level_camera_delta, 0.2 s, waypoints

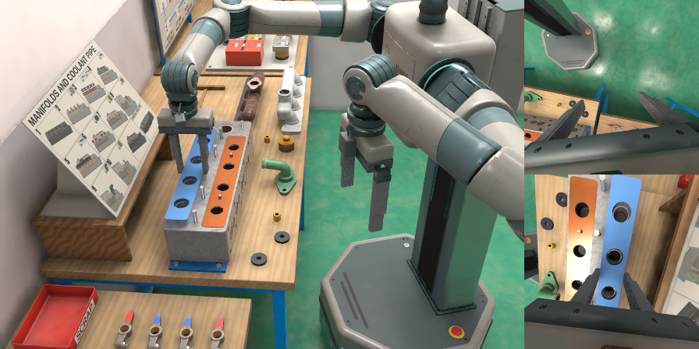R -216 828 1143, 0 100 0, -99 0 11, 55. L 159 681 809, 0 100 0, 25 0 -97, 128. Base. Camera 970, -3 60 80, 100 4 0

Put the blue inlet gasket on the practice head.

R500500501500500500490 L500500500 B500500500
